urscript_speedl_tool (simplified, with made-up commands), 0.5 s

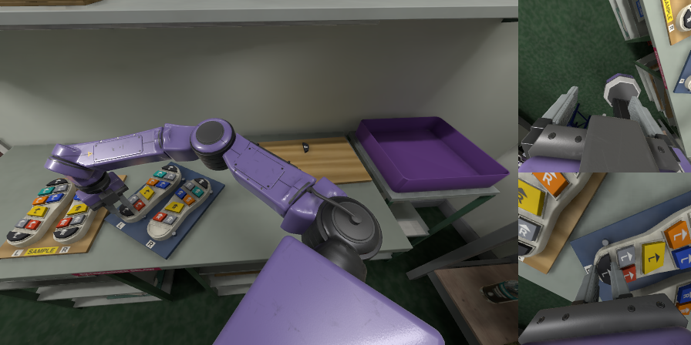R -425 518 310, 0 100 0, 62 0 79, 24. L -547 286 -93, 0 100 0, 59 0 81, 94. Base. Head -54 48. Camera 1417, 0 75 67, 100 0 0

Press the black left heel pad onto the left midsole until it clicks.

right: speedl(in_tool([0.003, 0.000, 0.028, 0.00, 0.00, 0.00]), a=5)
right: rq_move(255)
left: speedl(in_tool([0.000, 0.000, 0.000, 0.00, 0.00, 0.00]), a=5)
left: rq_move(0)
set_base([0.000, 0.000, 0.000])
set_head([0.00, 0.00])
